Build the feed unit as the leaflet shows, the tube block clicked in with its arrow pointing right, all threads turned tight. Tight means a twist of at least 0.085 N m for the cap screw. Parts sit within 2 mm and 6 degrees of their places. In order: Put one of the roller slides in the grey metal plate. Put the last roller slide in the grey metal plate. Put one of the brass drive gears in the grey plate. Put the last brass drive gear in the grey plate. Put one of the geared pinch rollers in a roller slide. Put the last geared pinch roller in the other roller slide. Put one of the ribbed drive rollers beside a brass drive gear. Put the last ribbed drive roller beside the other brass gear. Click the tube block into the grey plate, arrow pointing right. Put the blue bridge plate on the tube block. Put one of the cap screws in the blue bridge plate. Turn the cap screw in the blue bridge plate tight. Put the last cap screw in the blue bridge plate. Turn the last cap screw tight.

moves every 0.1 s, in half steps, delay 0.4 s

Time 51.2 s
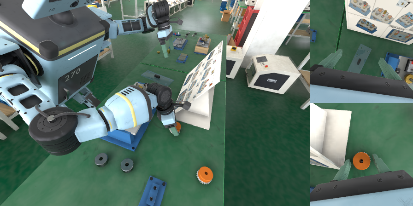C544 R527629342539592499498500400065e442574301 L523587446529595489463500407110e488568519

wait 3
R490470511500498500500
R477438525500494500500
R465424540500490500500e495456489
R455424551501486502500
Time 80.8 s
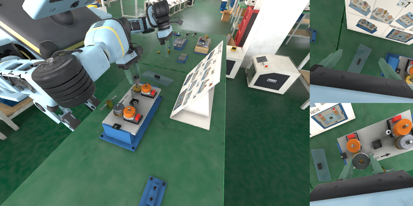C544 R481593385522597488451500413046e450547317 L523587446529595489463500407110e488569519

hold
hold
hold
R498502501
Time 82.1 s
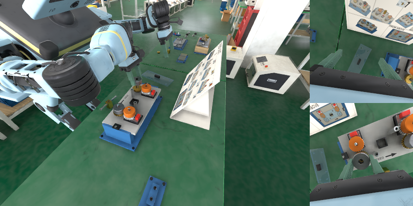C544 R482598387522597487451499413046e452549320 L523587446529595489463500407110e488569519

hold
hold
hold
R500512500
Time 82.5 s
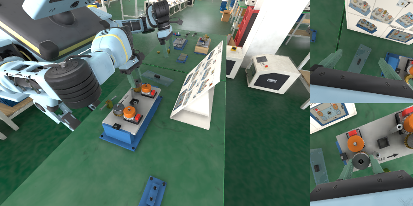C544 R482601387522597487451499413046e452551320 L523587446529595489463500407110e488569519

R500524500
R500522500
R500510500502500499500
hold
hold
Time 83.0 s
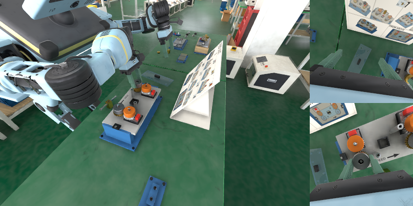C544 R482602387522597487451499413046e452551320 L523587446529595489463500407110e488569519

R500506500499500502510
R500506500498500501508
R500496500500500500500
R498462501
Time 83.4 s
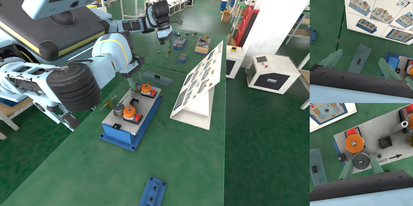C544 R482605387523597487451500413046e452553319 L523587446529595489463500407110e488569519

R498434499499494502500e494458500 Le500502500
R484450496491462506500
R469484494487430512500
R464500491483414515500
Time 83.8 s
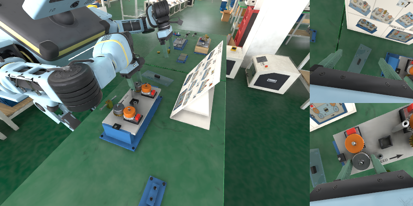C544 R482605387522597487451499413054e453553320 L523587446529595489463500407110e488569519

R464502491483410515497
R464500491485410514500
R466500490485412514500
R469500492485412512500
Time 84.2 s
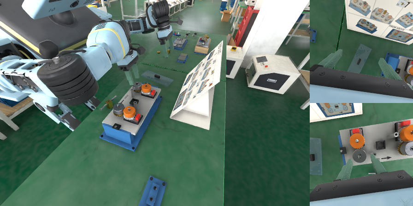C544 R478596386521597488477493403054e451547318 L523587446529595489463500407110e488569519

R469500494487412512500
R471500493487410514500
R474502494487410514497e495502489
R474502494488410511500
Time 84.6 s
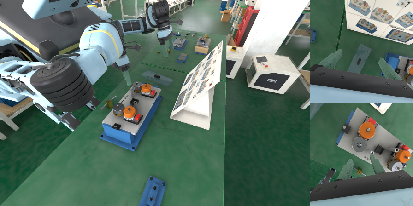C544 R471596384518598490545483412051e450548315 L523587446529595489463500407110e488569519

R474500494490410511500e489482488
R476502494490410511500e488480487 Le499496502
R474502494490410511500e494496491
R474504494492410510500
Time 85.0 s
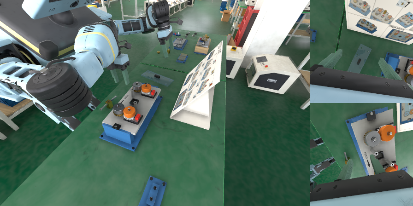C544 R464596383514599491591483462048e448549312 L523587446529595489463500407110e488569519

R473508493492408510497
R476510494492408510500
R476512496494410510500
R478516495496410507500
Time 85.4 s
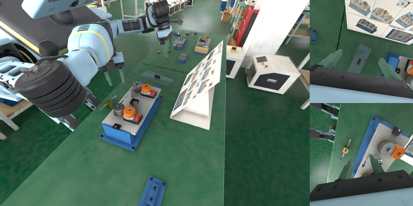C544 R459596382512599494595491530048e447547310 L523586446529595489463500407110e488568519

R480520495496408507500e497524488
R482522494496410507500e497524490
R481524497498408507500e496524493
R483524498498410507500e497528490
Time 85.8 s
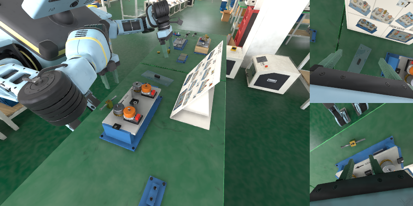C544 R453598381507600496554500584045e446553307 L523587446529595489463500407110e488568519

R482526496499408504500e496532491
R482528496499408504500e496532491
R484524496499412504500e496526491
R487518497501430504500e495520497
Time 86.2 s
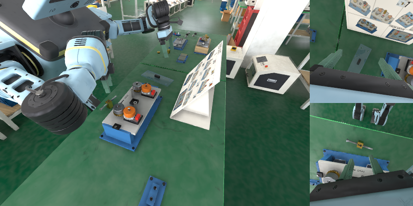C544 R448603380504600498486503599045e445558305 L523587446529595489463500407110e488568519

R492514500501452502500e497514497
R496510499500476500500
R498508501500492500500
R500506500
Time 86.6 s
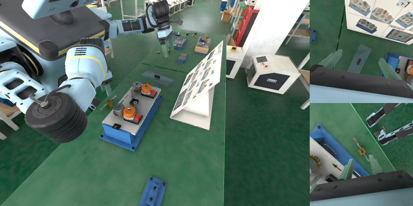C544 R445609379501600499427501568045e444565304 L523587446529595489463500407110e488568519

R500504500
hold
hold
R502526499
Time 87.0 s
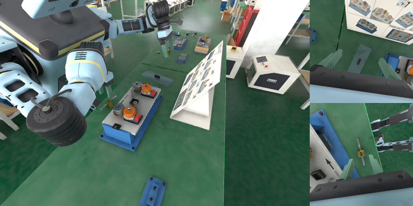C544 R443611379500600500413500549045e444567303 L523587446529595489463500407110e488568519

R502550501501502502500
R502554501
R502548499
R502540499
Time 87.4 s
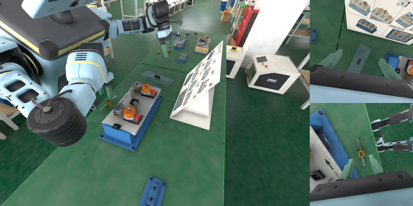C544 R443612379500600500413500549045e444567303 L523587446529595489463500407110e488568519

R501532502
R501524502
R500516500
hold
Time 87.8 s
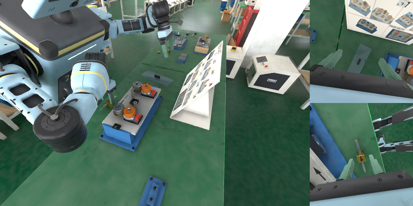C544 R444623379499600500414499550045e443575303 L523587446529595489463500407110e488568519

hold
R500500500500500500464
hold
hold
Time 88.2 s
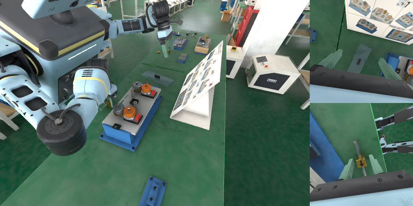C544 R444629379500600500413500550045e442578303 L523587446529595489463500407110e488568519

hold
hold
hold
R500464500
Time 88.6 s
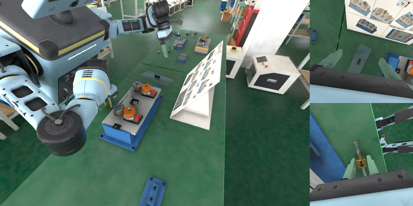C544 R444629379500600500413500550024e442578303 L523587446529595489463500407110e488568519

R500428500
R500406500
R501402498500504500500
R509412496500528500500e504436499
R517430493498554501500e501444498
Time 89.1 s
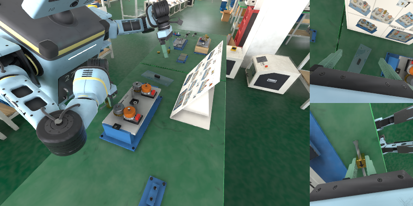C544 R444626379499600500414500550023e442577303 L523587446529595489463500407110e488568519

R530448488498572501500e495454495
R540460485500584500500e489462488
R540472485500588500500
R536478486500588500500
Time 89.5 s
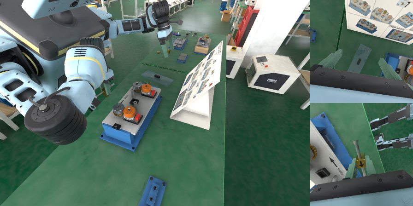C544 R445606379500600501418500558023e444564303 L523587446529595489463500407110e488568519

R536480486500588500500
R538478486500588500500e492474494
R536478486500588500500e492474494
R536478486499588498500e493476498
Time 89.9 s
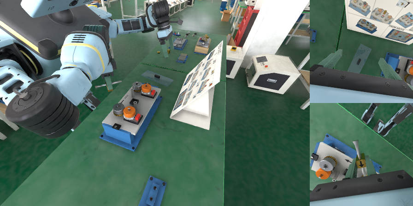C544 R452596376500600500466500594023e442555302 L523587446529595489463500407110e488568520

R536478486499588498500e494474500
R536480486500588500500e494474502
R536480488500588500500e494472502
R536480488500588500500e495472503
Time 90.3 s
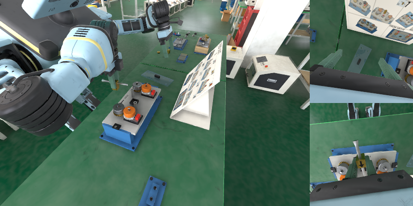C544 R460592373499600500533500594023e441550300 L523587446529595489463500407110e488568519

R538478486499586498500
R540480485499588498500
R538492486500588500500
R530512490500582500500
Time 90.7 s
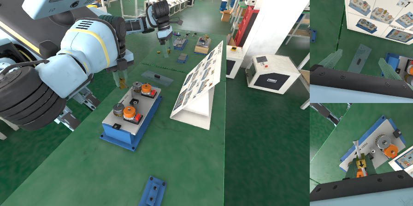C544 R468587370499600500585501552023e439545300 L523587446529595489463500407110e488568519

R519548493499556498500
R508576498499522498500e504532493
R502574499500506500500e504534493
R500552500e503522497
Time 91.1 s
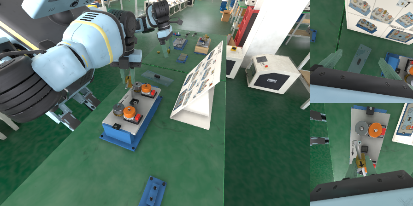C544 R477584366499600500599501488023e439540301 L523587446529595489463500407110e488568519

R498530501
R498514501
R500504500
R500502500
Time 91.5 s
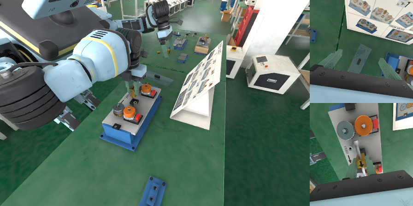C544 R480597365500600499593500463023e440546301 L523587446529595489463500407110e488568519

hold
hold
R499502498502500499500
R499504496502502499500
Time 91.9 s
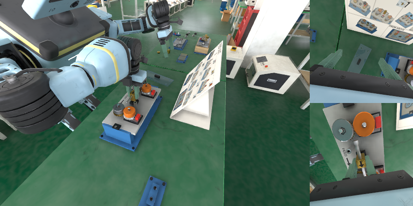C544 R479602365500600499593500463023e440548300 L523587446529595489463500407110e488568519

R499506498
R500506500
R500506500
R500508500
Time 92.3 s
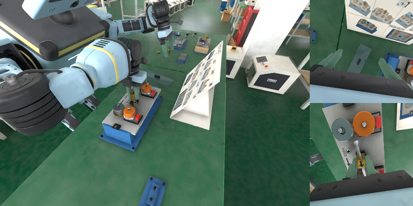C544 R479603365500600500593500463023e440548300 L523587446529595489463500407110e488568519

R500510500
R500510500
R500506500
R500504500
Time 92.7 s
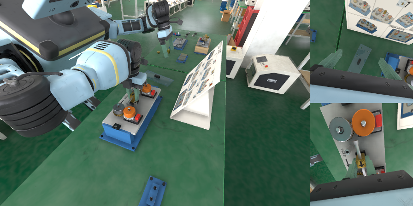C544 R479604365500600500593500462023e440549299 L523587446529595489463500407110e488568519

hold
hold
hold
R500504500
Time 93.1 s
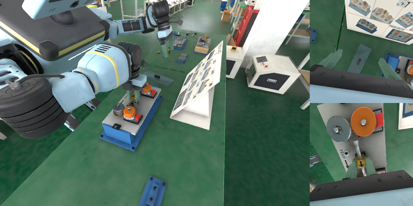C544 R479606365500600500593500462023e440551299 L523587446529595489463500407110e488568519

R500510500
R500514500
R500520500
R500524500
R500528500
R500528500
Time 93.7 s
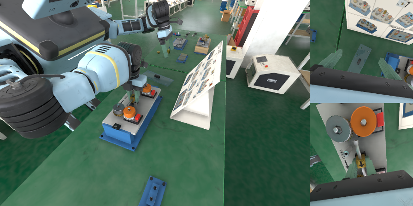C544 R479607365500600500593500462023e440551300 L523587446529595489463500407110e488568519

hold
R500520500
R500512500
R500502500
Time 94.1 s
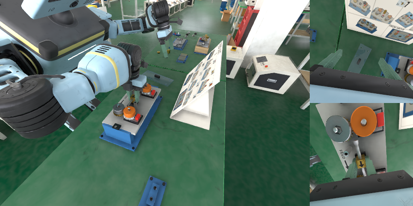C544 R479607365500600500593500462023e440551299 L523587446529595489463500407110e488568519

R500496500
R500494500
hold
hold
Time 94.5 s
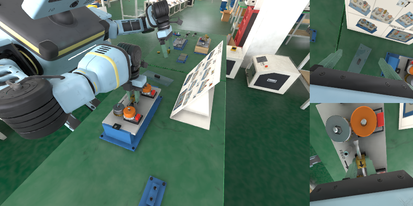C544 R479607365500600500593500462023e440551299 L523587446529595489463500407110e488568519

R500494500501500502510 L482530503501508502471
R500488500501500502508 L466560505503516503460
R500460500 L461570508503518503460
R498438492500504500507 L460568506501518504460
R491448459498526494500 L460570506501518504468
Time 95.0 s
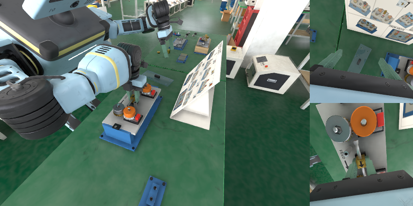C544 R479607365500600500593500462023e440551299 L523587446529595489463500407110e488568519

R485474425497550490513e445478446 L462566506502518501476
R482484408497562488500e429480436 L468554504502514501500
R481486406499564488508 L478536504501510502500
R482486408501562487500 L490522503
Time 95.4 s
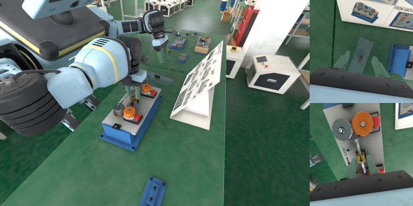C544 R479599364500600500592500461034e439547299 L515601447525596487452500412058e482572526

R482486409502562485505 L498512501
R482484408502562485500 L500506500
R482484408505560486504
R482484408506560484500e416508464 L500502500
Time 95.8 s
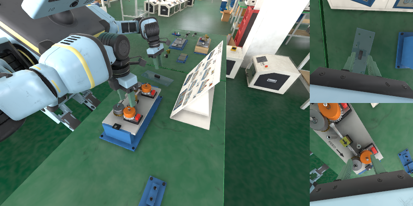C544 R475594346508600497567493426055e425544286 L508612448522596485442500418034e477573530

R482486409506560484504e418508470
R482486408508562483500e419512476
R483484411510558483500e423514481
R486488429509546487500
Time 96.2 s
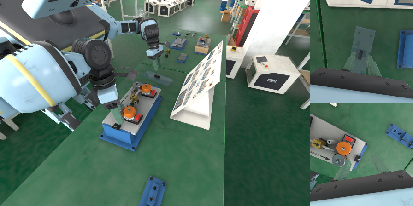C544 R471591325517598494524490404064e407545276 L508614449521596485442500418034e477574531

R492492453506530492500
R496496476503516495500
R500498492499506498503
R500500500
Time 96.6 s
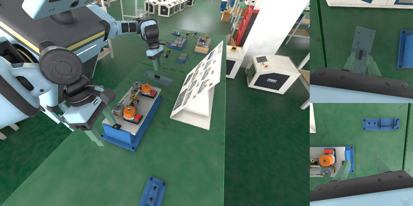C544 R467587305526596490477496403068e389548270 L508614449521596485442500418034e477574531

hold
hold
hold
L497532503
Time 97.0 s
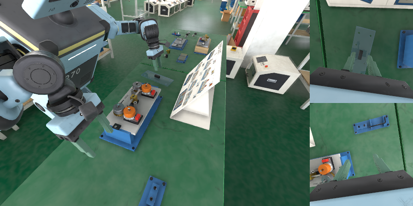C544 R465586299529595489463500407070e383549269 L508614449521596485442500418034e477574531

L493562504
L493562504
L497548503
L499536502
L500522500
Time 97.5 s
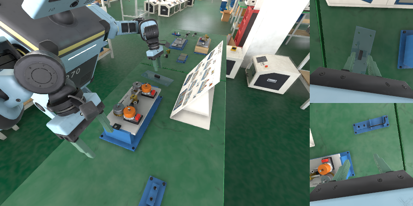C544 R465586299529595489463500407071e384549269 L508617449522596485442500418034e476574531

L500510500
hold
hold
L500500500500500500466
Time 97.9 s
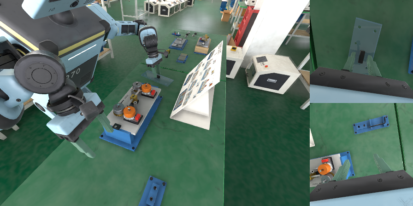C544 R465586299529595489463500407071e384549269 L507628449521596485442500418034e474577532

hold
hold
L500500500
hold
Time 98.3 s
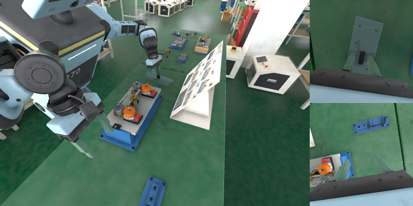C544 R465586299529595489463500407071e384549269 L507630449521596485442500418034e474577532

hold
L495466489502508501500
L491430473504518501500e529488478
L487412458505528503500
L484406448503536503500
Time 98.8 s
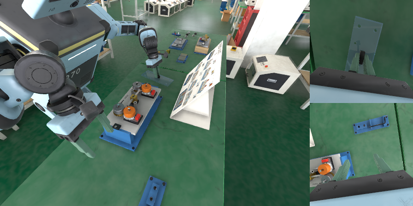C544 R465586299529595489463500407071e384549269 L507630449521596485442500418013e474577532

L481406445503538503500
L481406443503538503500
L480410441501538504500e555472428
L479416435501540502500e551454427
